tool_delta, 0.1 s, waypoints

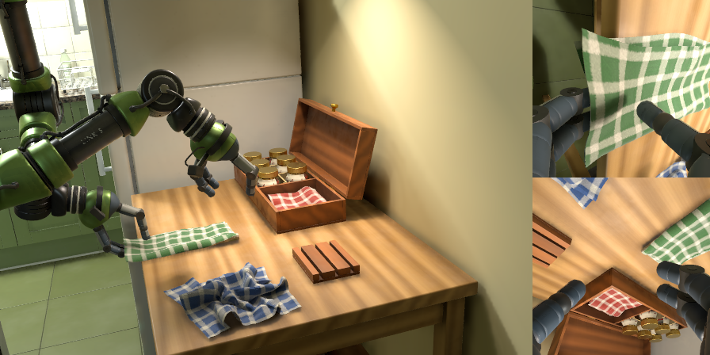R -94 352 970, 15 90 40, -93 0 36, 64, tips 0 -41 145, 12 39 146, -12 40 147. L -324 501 1067, 56 81 17, 78 -58 23, 28, tips 0 23 145, 12 -22 146, -12 -22 146. Base. Camera 522, -2 33 94, 100 7 0

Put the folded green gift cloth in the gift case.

R500500500500500499501t500500500i500500500m500500500 L500506499500500500487t500493501i500507500m500508501 B500500500
